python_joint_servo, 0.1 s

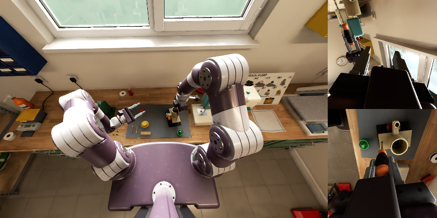R joints -14 10 34 107 0 27 -90, 380 -111 252, 2 0 -100, 97 24 2, 29. L joints 34 23 72 88 -87 -86 157, 394 146 263, 60 -80 -7, 76 54 35, 54. Torso joints 888. Base. Camera 9 0 889, 52 -1 -86, -2 -100 0
right.servo_j([-0.239, 0.182, 0.589, 1.872, -0.003, 0.479, -1.576])
right.gripper.move(0.029)
left.servo_j([0.591, 0.399, 1.248, 1.540, -1.515, -1.504, 2.738])
left.gripper.move(0.054)
torso.move(0.888)
base.move(0.000, 0.000, 0.000)

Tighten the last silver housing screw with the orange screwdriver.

right.servo_j([-0.232, 0.184, 0.594, 1.875, 0.019, 0.473, -1.052])
right.gripper.move(0.000)
left.servo_j([0.590, 0.397, 1.247, 1.541, -1.514, -1.503, 2.739])
